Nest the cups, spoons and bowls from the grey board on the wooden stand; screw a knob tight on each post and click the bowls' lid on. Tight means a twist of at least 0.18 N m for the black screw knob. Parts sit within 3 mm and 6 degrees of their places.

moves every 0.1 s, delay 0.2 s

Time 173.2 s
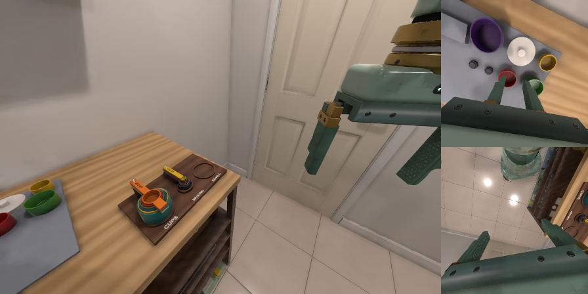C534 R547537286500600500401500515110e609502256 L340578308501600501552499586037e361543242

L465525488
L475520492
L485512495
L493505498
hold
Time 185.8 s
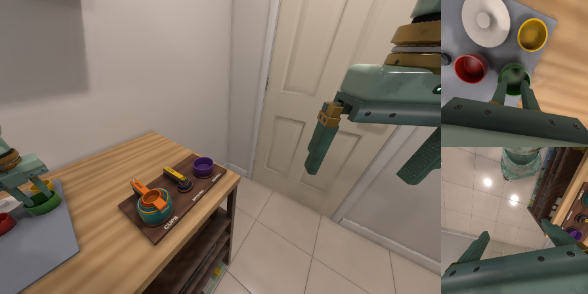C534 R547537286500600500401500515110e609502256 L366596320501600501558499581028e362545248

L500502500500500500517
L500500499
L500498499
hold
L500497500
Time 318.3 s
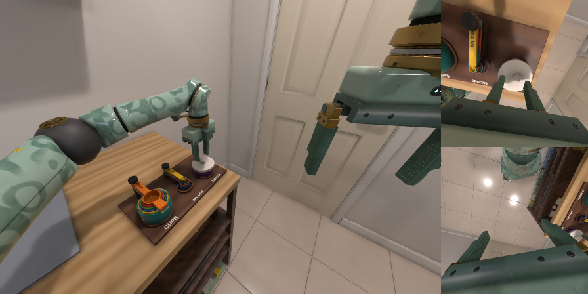C534 R547537287500600500401500515110e609502256 L483582358501600501558499581040e428537311

L494476495
L495484496
L497492498
hold
hold
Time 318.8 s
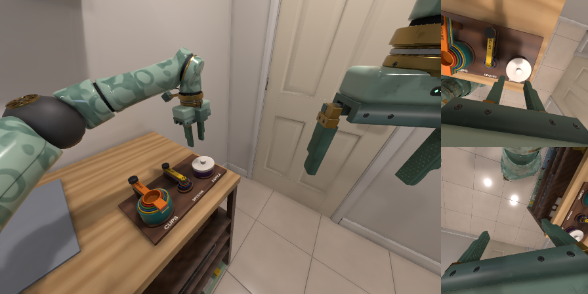C534 R547537287500600500401500515110e609502256 L479566356501600501558499581040e426528309

hold
hold
hold
hold
hold
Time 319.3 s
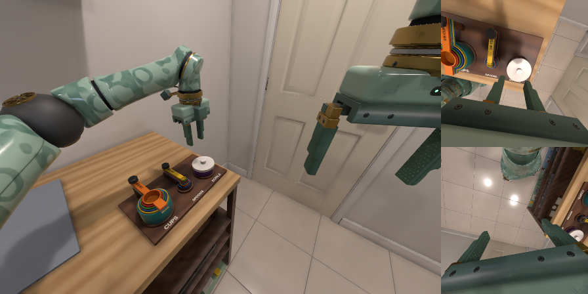C534 R547537287500600500401500515110e609502256 L479566356501600500558499581040e426527309

hold
hold
hold
hold
hold
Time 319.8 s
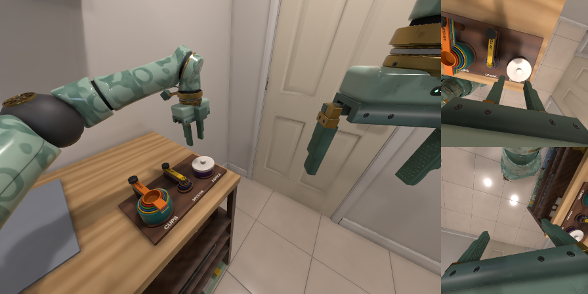C534 R547537287500600500401500515110e609502256 L479566356501600500558499581040e426527309

done
